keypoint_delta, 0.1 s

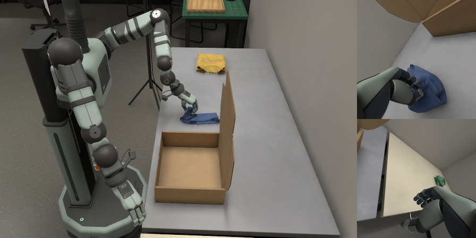R -132 782 531, 0 100 1, 66 0 -75, 50, tips 13 8 104, 17 70 105, 3 71 105, -11 71 102. L 50 885 1152, 5 100 -1, -97 5 23, 2, tips 14 -36 101, 18 -50 104, 3 -51 104, -11 -50 102. Base. Camera 1702, 0 63 78, 100 0 0

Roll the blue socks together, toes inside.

R500500500t500501500i500499500m500499500r500500500 L512502497476497506467502508t500496498i500505498m500502499r500501500
